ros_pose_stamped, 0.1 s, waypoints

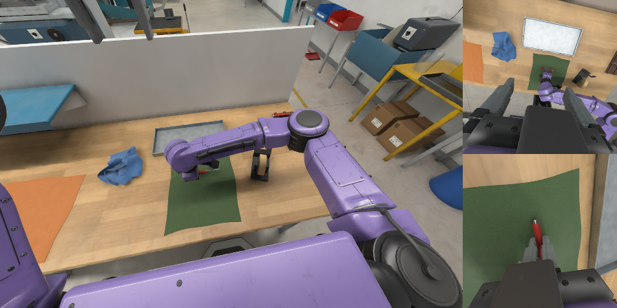R 438 82 22, 26 0 -97, 97 0 26, 12. L 545 144 457, 0 0 -100, 0 -100 0, 94. Base. Head -10 55. Camera 121 -12 576, 56 -10 -82, -17 -98 0
right_pose: {position: {x: 0.4382, y: 0.0819, z: 0.0216}, orientation: {x: 0.700, y: 0.702, z: 0.093, w: 0.093}}
right_gripper: {position: 0.0118}
left_pose: {position: {x: 0.5448, y: 0.1437, z: 0.4574}, orientation: {x: -1.000, y: 0.000, z: 0.000, w: 0.000}}
left_gripper: {position: 0.0940}
base: {forward: 0.0000, left: 0.0000, turn_left: 0.000}
head: {pan: -0.173, tilt: 0.960}

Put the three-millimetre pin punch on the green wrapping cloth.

right_pose: {position: {x: 0.4385, y: 0.0819, z: 0.0187}, orientation: {x: 0.700, y: 0.702, z: 0.096, w: 0.092}}
right_gripper: {position: 0.0000}
left_pose: {position: {x: 0.5445, y: 0.1434, z: 0.4577}, orientation: {x: -1.000, y: 0.000, z: 0.000, w: 0.000}}
head: {pan: -0.167, tilt: 0.949}
